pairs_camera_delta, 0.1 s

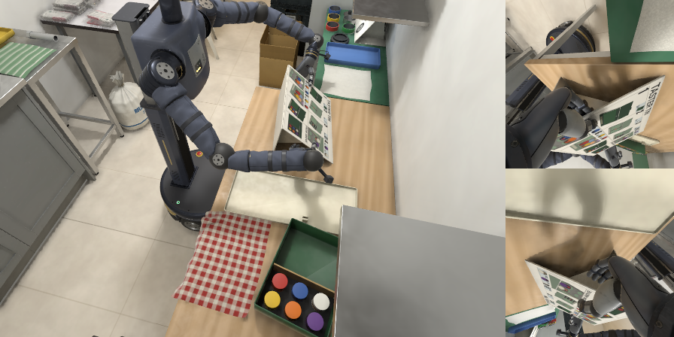R 224 -85 1171, 41 -57 71, -61 41 68, 48, tips 15 15 124, 21 79 125, 4 78 125, -13 79 122, -27 80 109. L 273 -407 1415, 6 89 -44, 60 -39 -70, 0, tips 15 -39 124, 21 -51 126, 4 -52 125, -12 -51 122, -28 -50 109. Base. Camera 1002, 0 -59 -81

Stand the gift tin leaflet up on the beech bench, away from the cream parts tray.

R: position x=+1 y=-12 z=+11 grip=-8 thumb thumb_x=+0 thumb_y=+4 thumb_z=+0 index index_x=+0 index_y=-5 index_z=+0 middle middle_x=+0 middle_y=-5 middle_z=+0 ring ring_x=+0 ring_y=-5 ring_z=+0 little little_x=+0 little_y=-6 little_z=+0 | L: position x=+0 y=+0 z=+0 rotation rx=+0.0 ry=-0.1 rz=+0.1 thumb thumb_x=+2 thumb_y=-21 thumb_z=-9 index index_x=-2 index_y=+14 index_z=-6 middle middle_x=+0 middle_y=+2 middle_z=-1 ring ring_x=+0 ring_y=+3 ring_z=-1 little little_x=+0 little_y=+2 little_z=-1
